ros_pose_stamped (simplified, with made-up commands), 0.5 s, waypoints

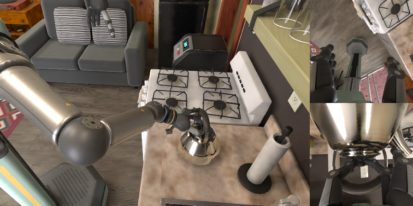R 571 -604 1000, 70 -54 -47, 60 80 -3, 12, tips 0 -17 144, 23 77 145, 0 12 145, -23 77 145. L 480 -77 1278, 0 0 -100, 0 -100 0, 126, tips 0 76 145, 23 -74 147, 0 -74 147, -23 -74 147. Camera 51 -863 1640, 50 53 -68, 73 -68 0
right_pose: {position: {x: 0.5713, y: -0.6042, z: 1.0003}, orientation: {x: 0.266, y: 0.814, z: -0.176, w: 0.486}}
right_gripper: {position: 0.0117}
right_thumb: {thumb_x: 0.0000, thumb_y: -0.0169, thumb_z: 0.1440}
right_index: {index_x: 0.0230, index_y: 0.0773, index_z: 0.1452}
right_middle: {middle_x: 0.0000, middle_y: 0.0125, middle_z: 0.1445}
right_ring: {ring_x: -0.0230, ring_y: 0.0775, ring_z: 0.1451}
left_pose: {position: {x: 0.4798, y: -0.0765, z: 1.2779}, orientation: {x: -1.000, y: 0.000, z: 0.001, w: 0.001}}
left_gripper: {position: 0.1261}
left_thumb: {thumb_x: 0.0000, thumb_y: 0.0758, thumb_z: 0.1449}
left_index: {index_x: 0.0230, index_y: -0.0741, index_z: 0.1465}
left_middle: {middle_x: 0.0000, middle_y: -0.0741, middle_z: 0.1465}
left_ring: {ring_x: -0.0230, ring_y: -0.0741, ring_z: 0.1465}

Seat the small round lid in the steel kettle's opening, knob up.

right_pose: {position: {x: 0.5723, y: -0.6038, z: 1.0021}, orientation: {x: 0.265, y: 0.815, z: -0.177, w: 0.484}}
right_gripper: {position: 0.0004}
right_thumb: {thumb_x: 0.0000, thumb_y: -0.0119, thumb_z: 0.1431}
right_index: {index_x: 0.0230, index_y: 0.0793, index_z: 0.1442}
right_middle: {middle_x: 0.0000, middle_y: 0.0075, middle_z: 0.1437}
right_ring: {ring_x: -0.0230, ring_y: 0.0795, ring_z: 0.1442}
left_pose: {position: {x: 0.4797, y: -0.0763, z: 1.2779}, orientation: {x: -1.000, y: 0.000, z: 0.001, w: 0.001}}
